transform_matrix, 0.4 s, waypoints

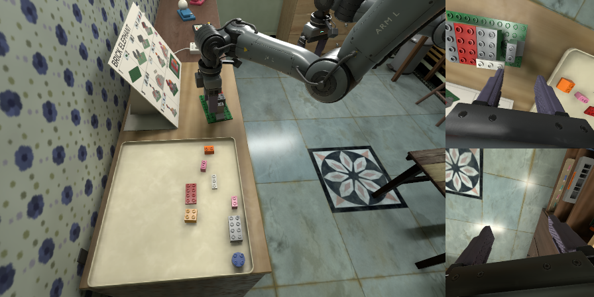R 463 6 127, 0 0 -100, 0 100 0, 94. L 405 464 97, 0 0 -100, -98 21 0, 53. Base. Camera -139 708 609, 54 -29 -79, -45 -89 3
right matrix: -1.000 0.000 -0.001 0.463 0.000 1.000 0.000 0.006 0.001 0.000 -1.000 0.127; gripper: 0.094
left matrix: -0.214 -0.977 0.004 0.405 -0.977 0.214 0.003 0.464 -0.004 -0.004 -1.000 0.097; gripper: 0.053
base: 0.000 0.000 0.000

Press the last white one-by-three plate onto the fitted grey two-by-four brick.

right matrix: -1.000 0.000 0.000 0.463 0.000 1.000 0.000 0.007 0.000 0.000 -1.000 0.127
left matrix: -0.325 -0.946 -0.001 0.254 -0.946 0.325 0.000 0.529 0.001 0.001 -1.000 0.068
